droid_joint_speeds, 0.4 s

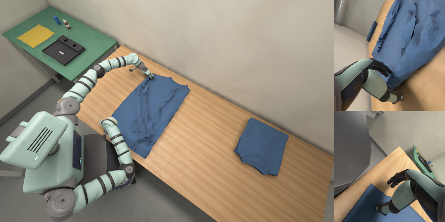R joints 73 -1 -71 99 99 -81 -5, 201 200 26, -1 2 -100, -68 73 2, 54, tips 12 6 104, 17 73 105, 3 72 105. L joints 60 76 -66 42 161 -63 -78, 583 576 25, 22 14 -97, -67 74 -5, 53, tips 13 -6 104, 17 -72 105, 3 -73 106. Torso joints 189. Base. Camera 532 -246 1048, 11 42 -90, 97 -23 1

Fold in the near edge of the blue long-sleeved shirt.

[0.00, 0.01, 0.00, 0.01, 0.01, 0.00, 0.00, 0.33, 0.000, 0.000, 0.000, 0.000, 0.000, 0.000, 0.000, 0.000, 0.000, 0.00, 0.02, -0.01, 0.05, -0.02, 0.04, 0.02, 0.33, 0.000, 0.000, 0.000, 0.000, 0.000, 0.000, 0.000, 0.000, 0.000, 0.000, 0.000, 0.000, 0.000]
